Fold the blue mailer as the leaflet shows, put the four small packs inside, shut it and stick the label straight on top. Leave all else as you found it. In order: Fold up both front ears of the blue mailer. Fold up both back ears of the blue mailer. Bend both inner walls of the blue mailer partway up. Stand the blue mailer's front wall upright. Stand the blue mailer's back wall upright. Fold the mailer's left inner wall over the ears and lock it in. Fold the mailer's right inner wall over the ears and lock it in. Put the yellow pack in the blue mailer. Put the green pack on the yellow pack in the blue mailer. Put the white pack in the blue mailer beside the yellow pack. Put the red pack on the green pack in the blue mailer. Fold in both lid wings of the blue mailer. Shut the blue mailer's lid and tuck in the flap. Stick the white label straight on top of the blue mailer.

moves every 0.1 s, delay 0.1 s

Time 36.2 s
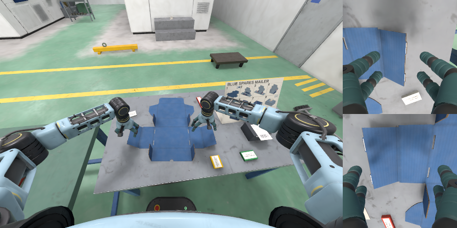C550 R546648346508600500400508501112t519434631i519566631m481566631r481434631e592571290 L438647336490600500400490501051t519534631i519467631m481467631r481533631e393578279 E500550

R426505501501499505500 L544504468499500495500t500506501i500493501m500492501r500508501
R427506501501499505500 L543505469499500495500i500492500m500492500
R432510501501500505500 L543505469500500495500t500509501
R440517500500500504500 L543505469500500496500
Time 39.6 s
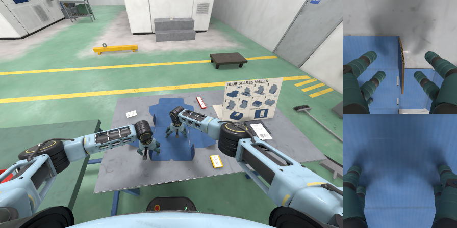C550 R508673349500600500400500501112t519433631i519566631m481566631r481433631e551586295 L468661316500600500400500500078t519550632i519455632m481469632r481530632e403590280 E500550

Lt500513499i500494501m500519495r500481495
Lt500511499i500494501m500518494r500482494
Li500494500m500517492r500483492
Li500493500m500517491r500483491
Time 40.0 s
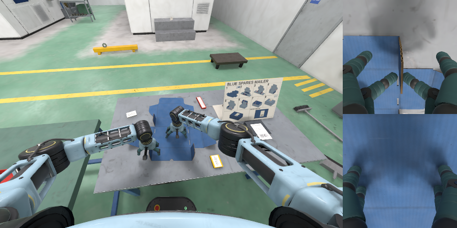C550 R508673349500600500400500501112t519434631i519566631m481566631r481434631e551586295 L468661316500600500400500500100t519565631i519449633m481491626r481509627e403590280 E500550

Li500493500m500516491r500484491
Rm500500499r500502501 Li500494499m500516490r500484490
Li500493499
Rt500502500 Li500493499
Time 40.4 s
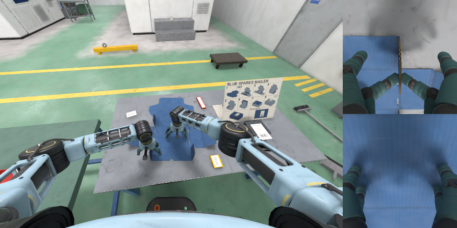C550 R508673349500600500400500501112t519433631i519566631m481566631r481434630e551586295 L468661316500600500400500500108t519566631i519441632m481493625r481507625e403590280 E500550

Rm500499500
Li500496499
Rt499502501r500502502
Ri500498501m500499501
